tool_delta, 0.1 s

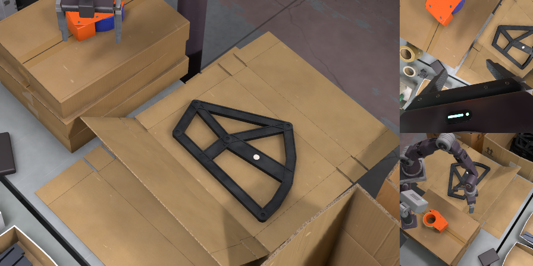R -178 1150 1080, 0 100 0, 100 0 0, 110. Camera 2062, 5 82 58, 100 -6 0

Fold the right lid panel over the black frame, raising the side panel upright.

hold
